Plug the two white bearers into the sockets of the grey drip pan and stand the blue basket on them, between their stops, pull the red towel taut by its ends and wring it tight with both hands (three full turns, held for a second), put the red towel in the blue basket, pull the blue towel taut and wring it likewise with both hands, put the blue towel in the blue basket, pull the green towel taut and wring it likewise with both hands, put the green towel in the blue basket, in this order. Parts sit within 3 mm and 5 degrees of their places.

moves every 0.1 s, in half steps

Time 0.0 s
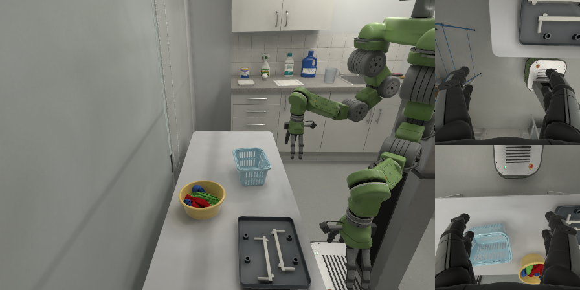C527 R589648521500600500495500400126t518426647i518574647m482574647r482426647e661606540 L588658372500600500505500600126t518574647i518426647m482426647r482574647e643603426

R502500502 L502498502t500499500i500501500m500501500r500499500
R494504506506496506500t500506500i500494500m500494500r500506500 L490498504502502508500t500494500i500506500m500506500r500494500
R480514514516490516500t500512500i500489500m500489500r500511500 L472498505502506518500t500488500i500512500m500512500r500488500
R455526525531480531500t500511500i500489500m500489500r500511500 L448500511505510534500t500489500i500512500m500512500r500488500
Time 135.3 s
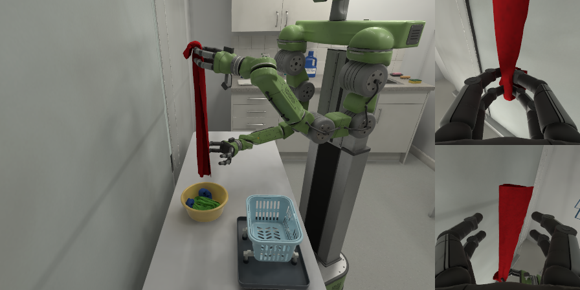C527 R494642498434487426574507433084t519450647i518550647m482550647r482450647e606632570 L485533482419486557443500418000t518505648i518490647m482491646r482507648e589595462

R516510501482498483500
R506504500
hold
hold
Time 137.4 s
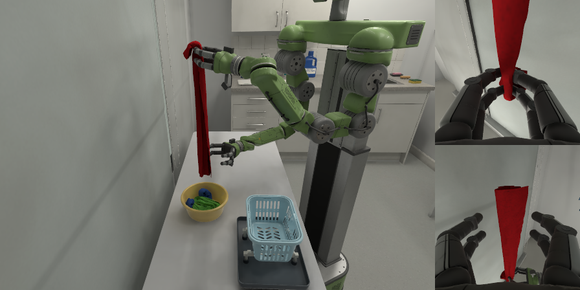C527 R495643498434486426575500434084t519450647i518550647m482550647r482450647e607632571 L485533482419486557443500418000t518505648i518490647m482491646r482507648e589595462

R494500487
R486504474
R477506462
R473506455498498499500
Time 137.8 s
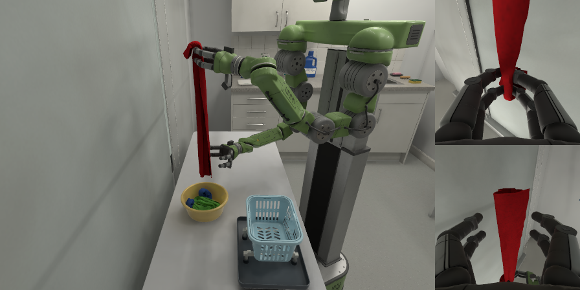C527 R492644493434486426575500434084t519450647i518550647m482550647r482450647e602633570 L485533482419486557443500418000t518505648i518490647m482491646r482507648e589595462

R474508453
R476508458
R482504466 L504498501
R487502476
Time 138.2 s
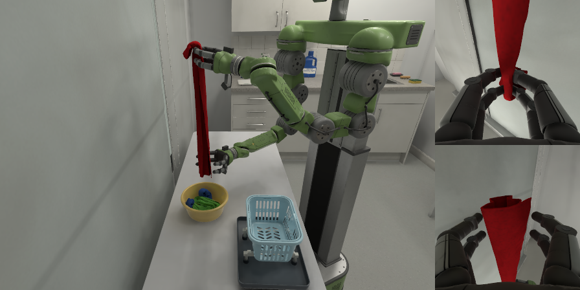C527 R487645484435485426575500434084t519450647i518550647m482550647r482450647e593635567 L484533482419486557443500418000t518505648i518490647m482491646r482507648e589595462

R495500490
R501500496
hold
R502498501
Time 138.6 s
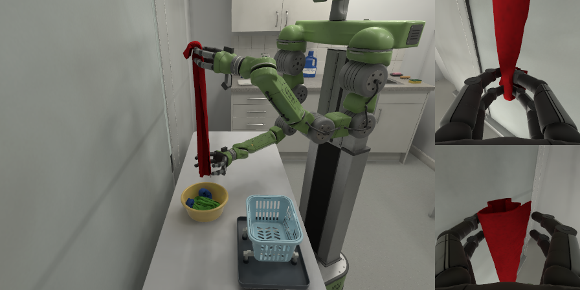C527 R486645482435486425575500434084t519450647i518550647m482550647r482450647e592635566 L485533482419486557443500418000t518505648i518490647m482491646r482507648e589595462

hold
hold
hold
Rt500505500i500499500m500498500r500502500
Rt500507500i500496500m500496500r500504500
